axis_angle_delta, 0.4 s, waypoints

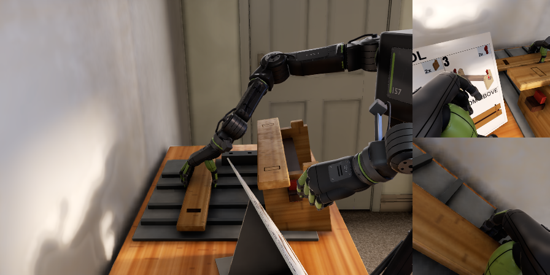R 629 -277 40, 7 -2 -100, 93 -36 7, 74, tips 15 2 124, 21 90 125, 4 91 125, -13 91 122, -27 84 111. L 496 207 216, -23 -57 -79, -93 36 1, 39, tips 15 -9 124, 15 -84 125, 7 -43 74, -10 -41 66, -21 -39 59. Base. Camera 904 828 599, -25 -91 -33, -96 29 -6

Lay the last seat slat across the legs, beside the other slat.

right position: -0.8 0.5 3.5; rotation: 0.05 0.63 -0.78 0.4; gripper: 5.5; thumb: 0.3 4.6 -0.8; index: 0.0 -1.9 0.0; middle: 0.0 -1.4 -0.2; ring: 0.0 -0.6 0.0; little: -0.1 0.5 -0.1
left position: 0.0 0.0 0.0; rotation: 0.09 -1.00 -0.03 0.1; thumb: 0.0 0.0 0.0; index: 0.0 0.0 0.0; middle: 0.0 0.0 -0.1; ring: 0.0 0.0 0.0; little: 0.0 0.0 0.0
base: 0.0 0.0 0.0
